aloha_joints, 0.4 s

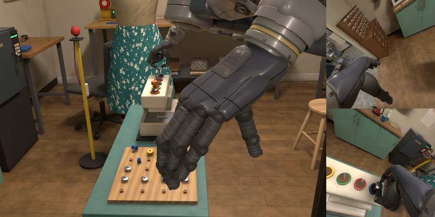R joints 85 72 -70 45 89 -62 -32, 442 -674 241, 3 13 -99, 97 -26 0, 11, tips 18 28 107, 18 63 109, 7 45 63, -10 43 56, -22 42 51. L joints -3 105 73 106 -72 -99 -83, 379 469 451, 0 0 -100, -96 -29 0, 96, tips 15 12 123, 21 -106 124, 4 -106 125, -13 -107 122, -28 -104 102. Torso joints 672. Base. Camera 437 805 661, 0 -92 -39, -100 2 -4
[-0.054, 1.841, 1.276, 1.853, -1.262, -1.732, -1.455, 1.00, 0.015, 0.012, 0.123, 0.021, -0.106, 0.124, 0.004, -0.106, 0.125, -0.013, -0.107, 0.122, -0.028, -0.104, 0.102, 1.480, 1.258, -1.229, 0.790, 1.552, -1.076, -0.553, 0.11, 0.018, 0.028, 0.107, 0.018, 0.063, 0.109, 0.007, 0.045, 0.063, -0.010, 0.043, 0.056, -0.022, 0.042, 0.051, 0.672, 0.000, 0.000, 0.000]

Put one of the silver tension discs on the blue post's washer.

[-0.054, 1.841, 1.276, 1.853, -1.262, -1.732, -1.455, 1.00, 0.015, 0.012, 0.123, 0.021, -0.106, 0.124, 0.004, -0.106, 0.125, -0.013, -0.107, 0.122, -0.028, -0.104, 0.102, 1.477, 1.238, -1.228, 0.781, 1.545, -1.061, -0.568, 0.00, 0.018, 0.036, 0.103, 0.020, 0.052, 0.103, 0.007, 0.045, 0.063, -0.010, 0.042, 0.056, -0.021, 0.042, 0.051, 0.672, 0.000, 0.000, 0.000]
